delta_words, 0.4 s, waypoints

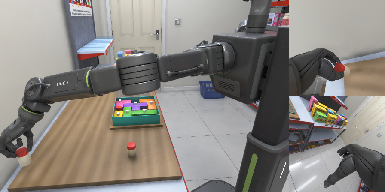R 517 248 1195, 0 100 0, -49 0 87, 81, tips 13 -10 103, 18 89 104, 3 90 105, -11 90 102, -24 88 86. L -380 367 442, 1 100 0, 84 0 55, 25, tips 13 -20 105, 20 -58 105, 5 -58 105, -8 -33 50, -18 -33 45. Base. Camera 490, -1 40 92, 100 2 0

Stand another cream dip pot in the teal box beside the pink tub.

R right 0 tipaway 0t500500500 L right 52 up 25 away 68 cw 15 close 14t501485496i499507498m500508498r500499499l500498498 B500500500
